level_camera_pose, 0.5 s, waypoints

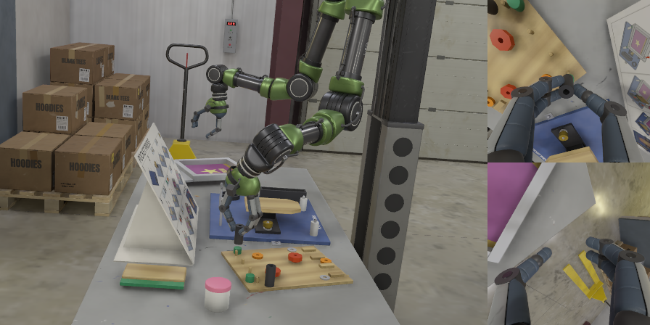R -132 446 2263, -47 86 19, -80 -51 31, 52, tips 0 -35 145, 12 34 146, -12 34 147. L 29 503 1341, 0 100 0, -89 0 45, 12, tips 0 14 145, 12 -15 147, -12 -16 146. Base. Camera 587, 2 24 97, 100 -8 0
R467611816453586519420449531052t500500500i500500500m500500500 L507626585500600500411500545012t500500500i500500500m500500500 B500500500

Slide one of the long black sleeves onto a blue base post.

R467612816453586519420449531052m500501500 L500605630500600500411500545000t500494498i500506498m500504499
